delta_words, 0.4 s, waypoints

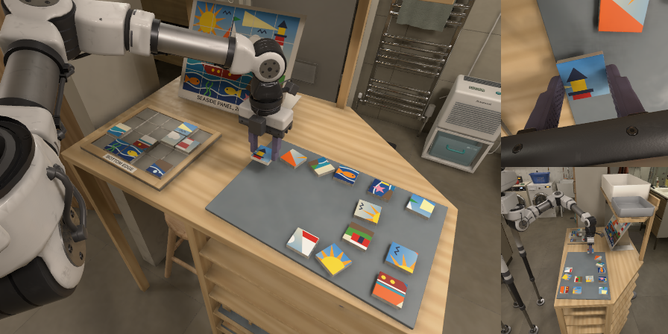R 30 482 556, 0 100 0, 85 0 -53, 47. Base. Camera 539, 0 69 72, 100 1 0

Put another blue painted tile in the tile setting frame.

R left 130 down 1 away 87 tipaway 0 close 5 B500500500
